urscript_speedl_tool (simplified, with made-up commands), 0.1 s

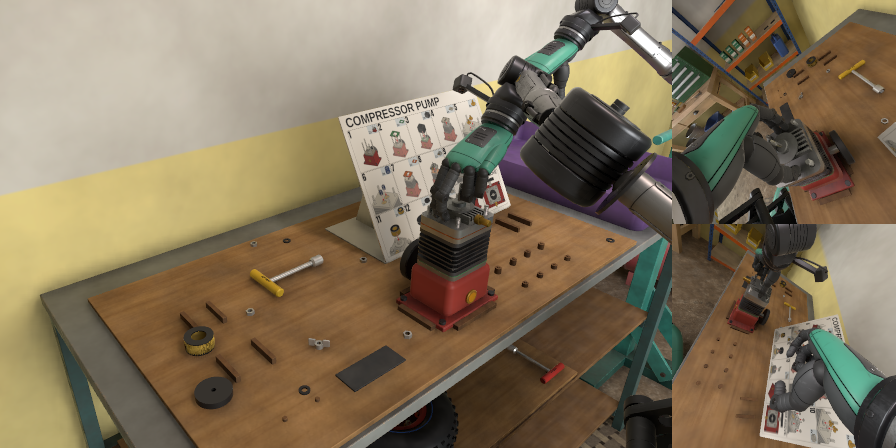R 390 292 1034, 0 100 0, -91 0 -41, 26, tips 16 18 107, 16 76 108, 6 43 74, -10 41 66, -21 39 60. L 198 381 809, -5 100 1, 74 3 67, 61, tips 15 -8 124, 23 -83 126, 7 -84 125, -10 -41 62, -22 -40 56. Base. Camera 578, 0 46 89, 100 -1 0

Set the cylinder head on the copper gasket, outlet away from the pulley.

right: speedl(in_tool([0.000, 0.000, 0.000, 0.00, 0.00, 0.00]), a=5)
right: rq_move(185)
right: set_thumb([0.000, 0.000, 0.000])
right: set_index([0.000, 0.000, 0.000])
right: set_middle([0.000, 0.000, 0.000])
right: set_ring([0.000, 0.000, 0.000])
right: set_little([0.000, 0.000, 0.000])
left: speedl(in_tool([0.000, 0.000, 0.000, 0.00, 0.00, 0.00]), a=5)
left: rq_move(92)
left: set_thumb([-0.002, -0.012, 0.006])
left: set_index([0.000, 0.000, 0.000])
left: set_middle([0.000, 0.000, 0.000])
left: set_ring([0.000, 0.000, 0.010])
left: set_little([0.000, 0.000, 0.000])
set_base([0.000, 0.000, 0.00])
